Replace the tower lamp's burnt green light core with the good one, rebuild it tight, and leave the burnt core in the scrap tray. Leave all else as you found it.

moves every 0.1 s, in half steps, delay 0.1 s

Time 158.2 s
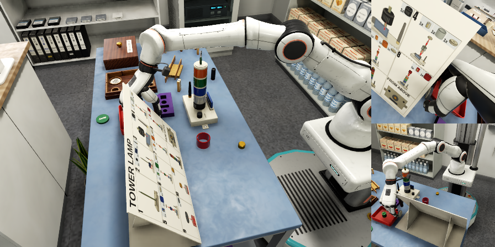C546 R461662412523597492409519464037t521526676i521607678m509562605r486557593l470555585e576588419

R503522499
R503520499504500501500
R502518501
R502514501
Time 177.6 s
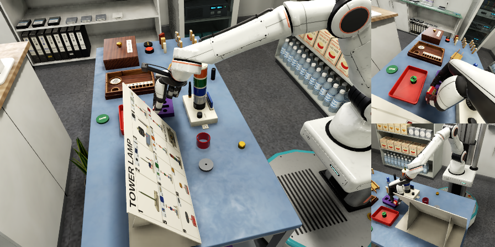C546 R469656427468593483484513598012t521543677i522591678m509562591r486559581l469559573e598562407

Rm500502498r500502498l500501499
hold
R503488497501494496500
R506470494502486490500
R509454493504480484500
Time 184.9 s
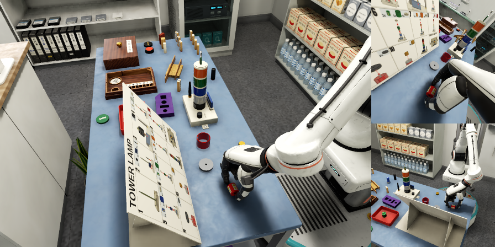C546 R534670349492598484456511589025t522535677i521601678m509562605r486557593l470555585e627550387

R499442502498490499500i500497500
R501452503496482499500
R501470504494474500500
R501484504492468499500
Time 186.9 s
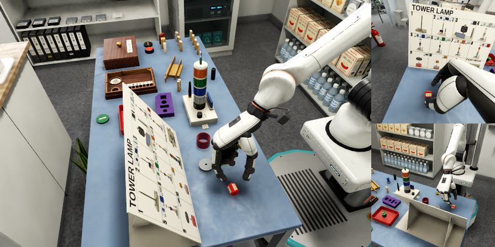C546 R534659351514589456401515499024t522535677i521599678m509562605r486557593l469555585e643544405

R500506506486480508500
R500508506486480510500
R499508508484478509500
R498506510482474508500
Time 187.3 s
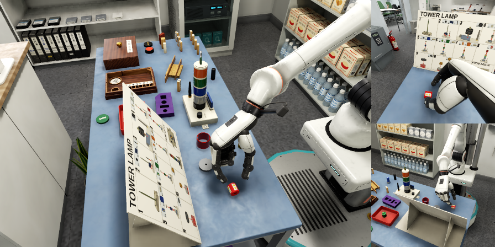C546 R534660352515586451402508484024t522535677i521599678m509562605r486557593l469555585e640545405

R497506509484474509500
R498504506489484507500
hold
hold
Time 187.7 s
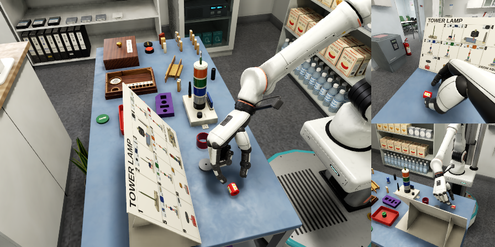C546 R533661353517582446405500469024t522535677i521599678m509562605r486557593l469555585e632546406

hold
R501514496497500501500
R502528490
R505534487
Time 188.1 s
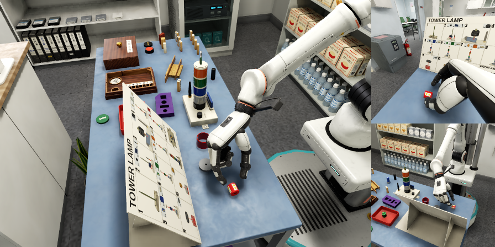C546 R533663353517582445405499469024t522535677i521599678m509562605r486557593l469555585e631546406

R504528489499502502500
R503524492
R502520494
R503518497
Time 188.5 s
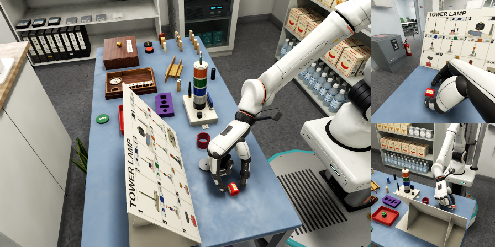C546 R533669350516582445405499470024t522535677i521599678m509562605r486557593l469555585e626548406

R503516497
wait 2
R502500501t499500500
hold
Rt499503500i500498500
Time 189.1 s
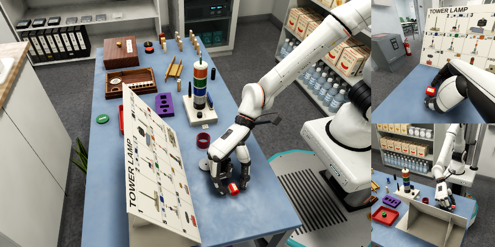C546 R533672350516582445405499470024t522535677i521599678m509562605r486557593l469555585e624548405

Rt499505500i500495500
hold
Rt499505500i500495500
Rt499505500i500495500
Ri500495500
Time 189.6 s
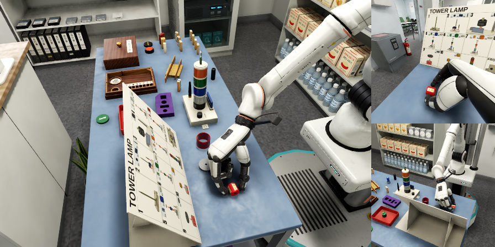C546 R534672350516582445405499470016t523540677i522593678m509562605r486557593l469555585e624548405

Rt498505500i500495500
Rt498505500i500495500
Rt498501500i500499500
Rt498505498i500496498m500500499r500500499l501500499
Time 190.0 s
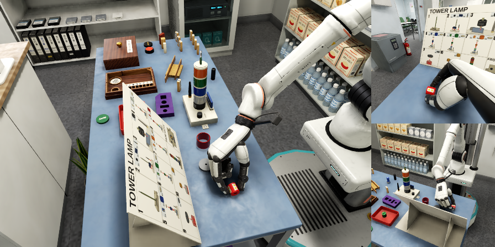C546 R534672350516582445405499470011t523543678i522589679m509562605r486557593l469555585e624548405

Rt499508497i501492497m500500496r500500496l501501496
Rt499510497i501491498m500499495
Rm500500495r500500496l501501496
R500490500m500500495r500500496l501501496
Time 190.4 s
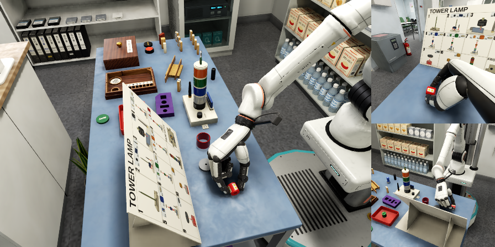C546 R534672350516582445405499470010t523543677i522588678m509562602r486557590l470556582e624548405

R500478500m500500496r500500496
R500470500t501506498i501495498m500500496r500501496l500501497
R501472503t501504499i501497499m500500496r499501497l500501497
R501474503i500497499m500501497r499502498
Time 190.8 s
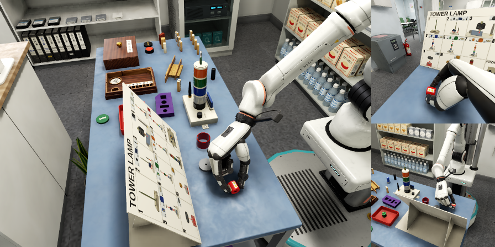C546 R533668350516582445405499470010t522544676i522588678m509562597r486557585l470557578e627548405

R500478500m500500499r499501500l500500499
R500486500m500500501l500499501
hold
hold
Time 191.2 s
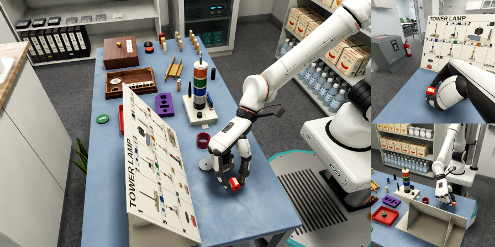C546 R533664350516582445405499470011t522543676i522589678m509562595r486559584l469558576e630547406

hold
R501494498512496496500
R501490496525494494500
R500486494534494495500m500500501r500500501l501500501
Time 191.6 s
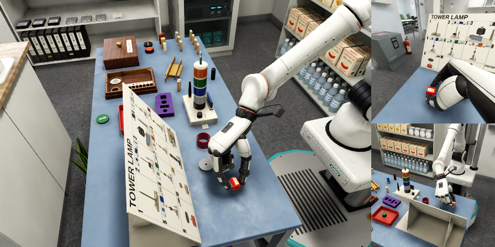C546 R534664350520586453405504468011t522543676i522589678m509562595r486559584l469557577e631546405

R498488495534494495500t501506499i501494499m499500500r500501500l501500500
R496486494534492495500i501493498m500500498r500501499l501501499
R498488495534492495500t501507499i501492498m500501497r500501497l501501497
R500490494536494496500t501508498i501491497m500501496r500501496
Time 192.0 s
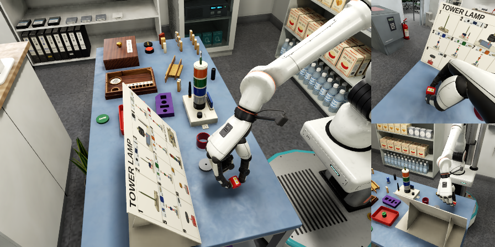C546 R534662349525593473407515466010t523544677i522589678m509562594r486559584l469558576e633546403

R500490494537494498500t501509498i501492498l500501497
R502492494535496504500m500501497r500501497
R504496495535500510500r500501498
R506498496533500514500
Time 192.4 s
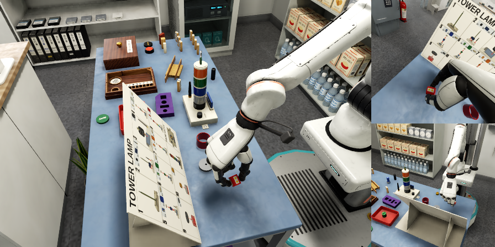C546 R534661350524597502407523470011t523544677i522588678m509564590r486560580l469559573e633546399

R506496496532500516500
R506498496533500514500
R506500494535500515500
R506502494535500515500
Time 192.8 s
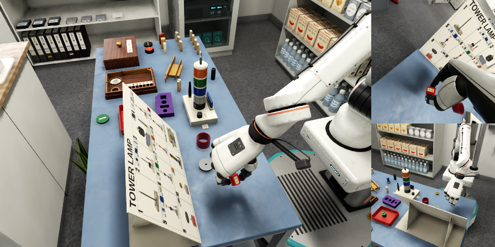C546 R534661350515596522405520475011t523544677i522588678m509564589r486560580l469559573e634546397

R508504496532500516500
R508508496532498516500
R510512497534496519500
R509516499532496518500
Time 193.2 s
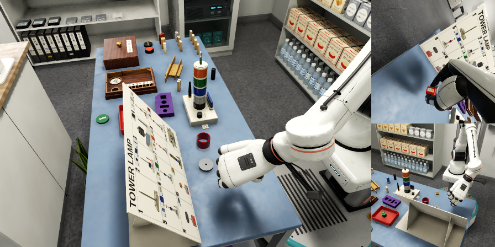C546 R534662350501588548403512479011t523544677i522588678m509564589r486560580l469559573e632548390

R509516499532496518500
R507516498532494518500
R507518498532494518500
R508520501532494518500
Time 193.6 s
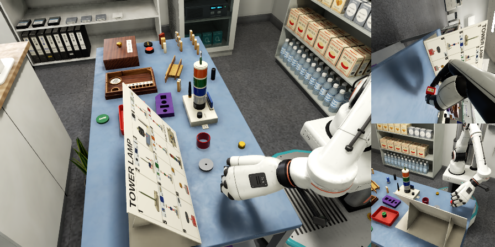C546 R535664350489576564402504478011t523544677i522588678m509564589r486560580l469559573e630550383

R508520501532496518500
R506520500527496514500
R506522502521496512500
R505522504514498507500t501507498i501493498r499501499
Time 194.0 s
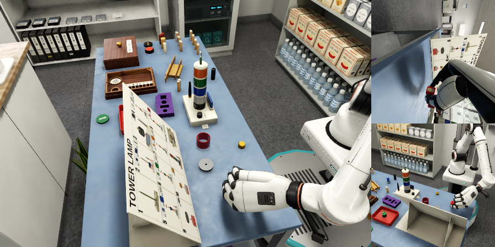C546 R535667350478559577403497475011t523544677i522588678m509564589r486560580l469559573e626555373

R502522505t501508498i501492498
R503518503
R503518503t500505499i501494499
R501510503t500503499i501497499m500499501r500500501l501500501
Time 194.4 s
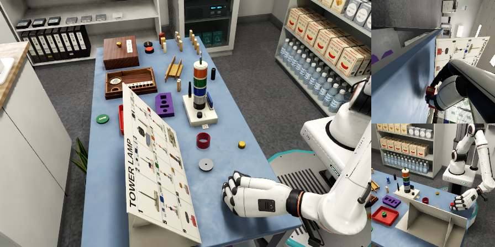C546 R535672351477555580403496474011t523544677i522589678m509564589r485561579l469559573e623559368

Rm500499504r500499503l501499502
Ri500496499m500499505r500498504l501499503
Rr500499504l501499503
hold
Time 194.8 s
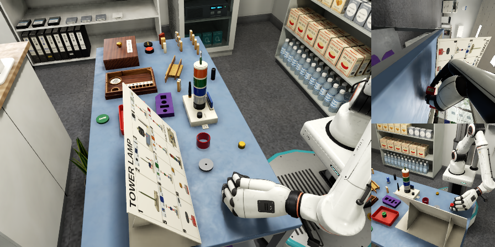C546 R535673351477555580403496474011t523543676i522589678m510563594r486559584l469558576e623559367

R501500503m499500502
hold
R501500503
hold
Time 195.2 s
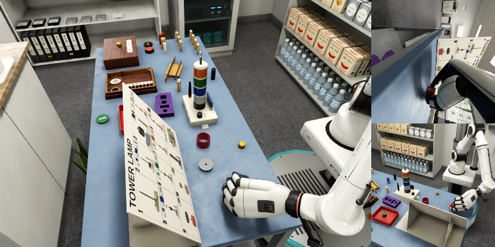C546 R535673351477555580403496475011t523544676i522589678m509562595r486559585l469558577e623559367

hold
R502500501
R502502501
hold
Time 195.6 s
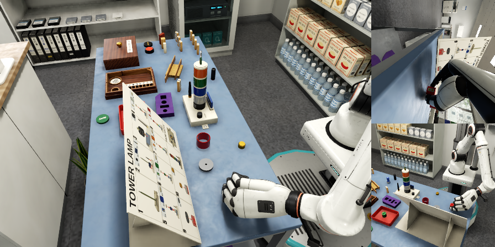C546 R535673351477555580403496475011t522544676i522589678m509562595r486559585l469558577e623559367

Rm500500501r500499501l501499501
Rt502504499i501494498m501500500r500499500l501500500
Rt502505499i501493498m500500499r500500499l501500499
Rt502507499i501492498m500501497r500501497l500501497
Rt502508499i501492498m500501496r500501497
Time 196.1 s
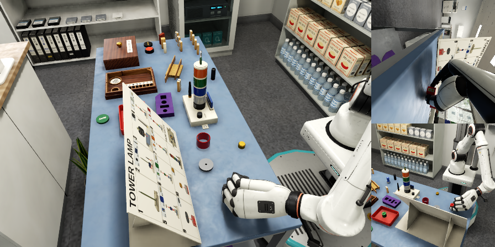C546 R535673351477555580403496475010t522544676i522589678m509563594r486559584l469558576e623559367

R501502503t502508498i501491498m500501496r500501497l500501497
Rm500501497r500501497l500501498
Rr500502498
hold
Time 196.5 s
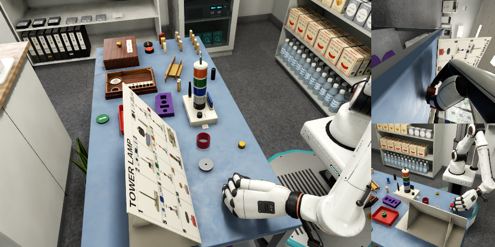C546 R535673351477555580403496475011t522544676i522589678m509564590r486560580l469559573e623559367

hold
Rt501504499i500496499
R501500504t500501500i500500501r500499500
Rt500499500i500501500
R501498503t500498500i500501500
Rt501497500i500502499
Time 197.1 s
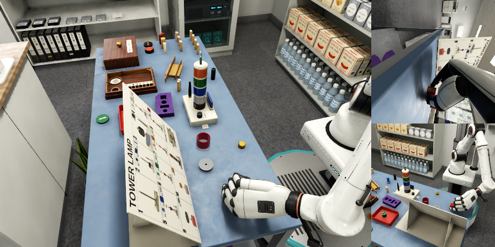C546 R535673351477555580403496475013t521542676i522590679m509564590r486560580l469559573e623559367

R499494502t501497500i500503500
R499478502t500492500i500509500m500498504r500498503l501498503
R501462503m500499505r500497509l501497505
R501454503493500495500m500498510l501498508
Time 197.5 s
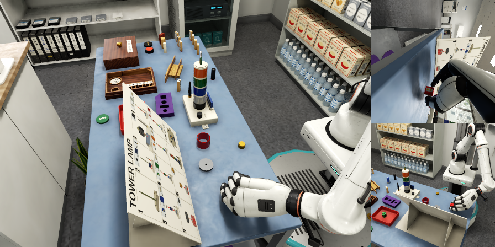C546 R535670351477555580403496475021t522537676i522596678m509563592r486559582l469558574e624558368

R499454502485502488500t500498500m499500509r500499504l500500505
R498458506480504484500t500499500m499499508r500500503l500500502
R496464505476502483500r500500503l500500502
R497466503475502482500m500500503l501500502
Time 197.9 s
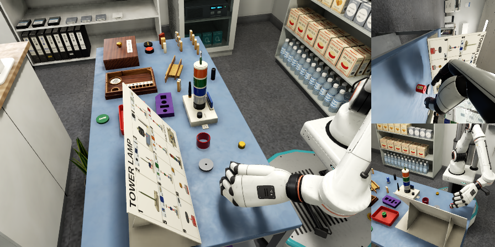C546 R535661351484568572403503476026t521533676i522600678m509561603r486557590l469556581e629551380

R499468504478502484500m500501502r500500503l501500502
R499478504486502491500l501500502
hold
R501500503498500499500m500500501l500499502
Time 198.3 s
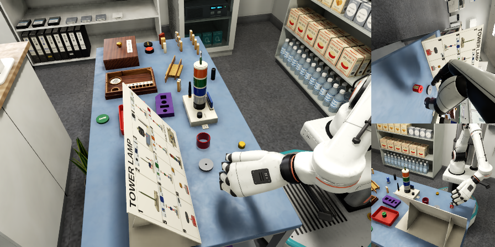C546 R535657351490576564403508476026t521533676i522600678m509562605r486557593l470556584e632549385

R501500503
hold
hold
Rt500494501i500507501m500500506
Rt500480503i501522503m498507532
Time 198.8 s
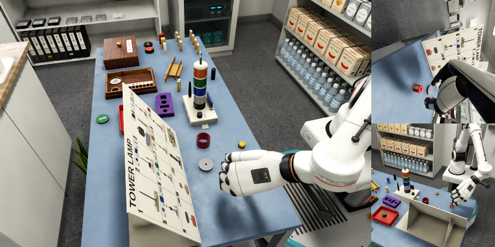C546 R535658351491576564403508476028t521532677i522602679m509561607r486557593l470555585e632549386

Rt500465502i506536501m497540562
Rt501464499i507533498m500572562
Rt500471496i508524496m502576536
Ri507513497m502548509
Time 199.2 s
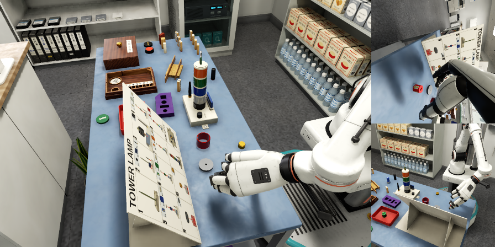C546 R535658351491576564403508476122t522492677i529643679m508628678r486557593l470555585e632549386

Rm501521500
hold
hold
hold
R497496508486500491500t500508502i500497501m500498500
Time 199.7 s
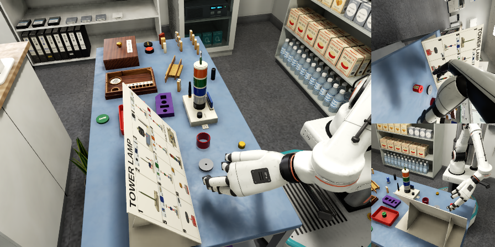C546 R535658351490576564403508476136t521484675i534649677m509649678r486557593l470555585e632549386

R495492513475500482500t500513502i500492501m500492500
R493488519469500480500t500516501i500488501m500488500
R494488517467500479500t500511500i500489500m500488500
R494490517468500478500t500509500i500490500m500488500
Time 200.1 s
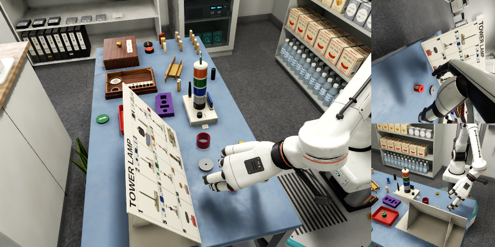C546 R535657352499585552405515474121t521497677i534639679m509641678r486557593l470555585e634547391

R492490516467500479500t500511500i500490500m500488500
R492492516467500479500t500512500i500490500m500488500
R494492517466500481500t500510500i500490500m500488500
R493498519465498485500t500509500i500490500m500488500
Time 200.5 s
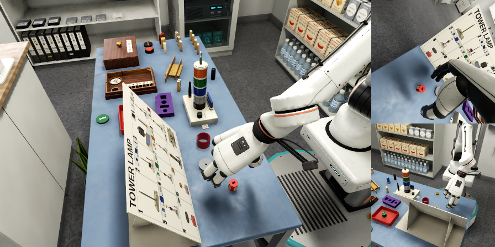C546 R534656354515595528408524468090t521513677i534625678m509624678r486557593l470555585e635546398

R494502521465498491500t500508500i500489500m500488500
R496506522465498498500t500508500i500489500m500488500
R497508520463498502500t500508500i500488500m500488500
R497510520465498502500t500509500i500488500m500495500
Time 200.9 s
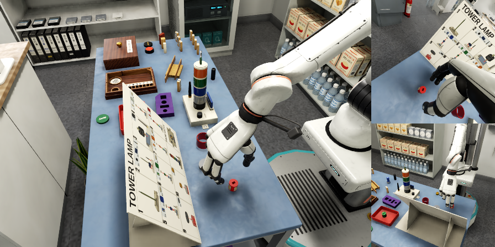C546 R533657356519598503411519459065t521523677i534611678m509608678r486557593l470555585e637545403

R499512521467498503500t500509500i500494500m500495500
R499512521467498503500t500503500i500495500m500496500
R498514523465498502500t500499500m500499500
R498510518471500502500t500503499i499496499m500498499l501500499
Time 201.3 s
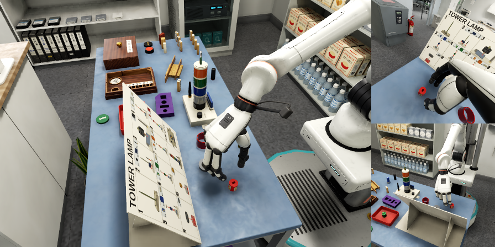C546 R531659359517596479411505454049t522531677i534601679m509601678r486557593l470555585e635545405

Rt500503500i500500499m500499500l501500500
R502500501496500501500i500501500
hold
hold
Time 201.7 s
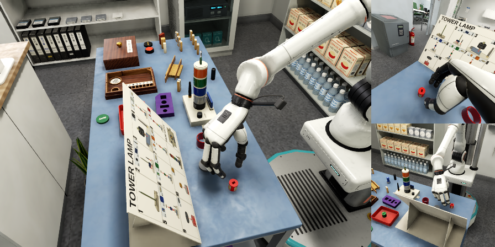C546 R531660360516594470411500454045t522533677i534600678m509600678r486557593l470555585e634546406

hold
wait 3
R503500499
hold
R502498501
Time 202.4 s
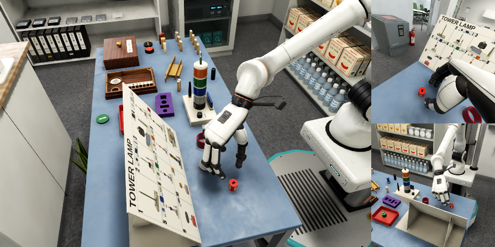C546 R531660360516594470411500454046t522533677i534600678m509600678r486557593l470555585e634546406

hold
R501500498t500501500i500499500m500499500
R504514489500498500500
R508530477500496500500
R511536474500494500500
